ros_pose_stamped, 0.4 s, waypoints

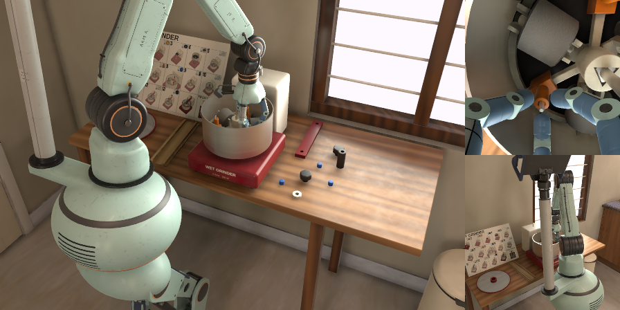R 323 -201 181, -3 -4 -100, 100 -1 -3, 21, tips 0 -19 146, 16 9 147, -16 9 146. Base. Camera -765 -689 979, 71 36 -61, 44 -90 -2
pose: {position: {x: 0.3229, y: -0.2008, z: 0.1813}, orientation: {x: 0.712, y: 0.702, z: -0.027, w: 0.005}}
gripper: {position: 0.0210}
thumb: {thumb_x: 0.0000, thumb_y: -0.0188, thumb_z: 0.1465}
index: {index_x: 0.0159, index_y: 0.0090, index_z: 0.1466}
middle: {middle_x: -0.0161, middle_y: 0.0090, middle_z: 0.1463}
base: {forward: 0.0000, left: 0.0000, turn_left: 0.000}

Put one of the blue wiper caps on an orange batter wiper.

pose: {position: {x: 0.3294, y: -0.2379, z: 0.2464}, orientation: {x: 0.708, y: 0.705, z: -0.026, w: 0.002}}
gripper: {position: 0.0276}
thumb: {thumb_x: 0.0000, thumb_y: -0.0218, thumb_z: 0.1465}
index: {index_x: 0.0189, index_y: 0.0110, index_z: 0.1466}
middle: {middle_x: -0.0191, middle_y: 0.0110, middle_z: 0.1463}
base: {forward: -0.0001, left: -0.0002, turn_left: 0.000}
